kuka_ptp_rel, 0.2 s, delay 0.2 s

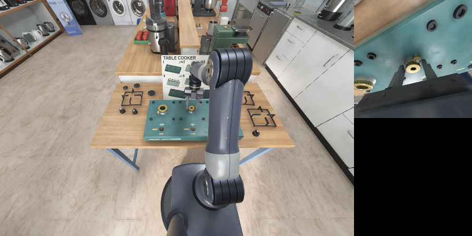R joints -5 45 72 6 87 12, 490 60 90, -41 6 -91, -15 -99 0, 47. Torso joints 461. Base. Head 0 55. Camera 14 154 655, 57 0 -82, 0 -100 0

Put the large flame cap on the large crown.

PTP_REL {A1 -0.06, A2 -2.31, A3 -1.94, A4 0.03, A5 4.23, A6 0.47}
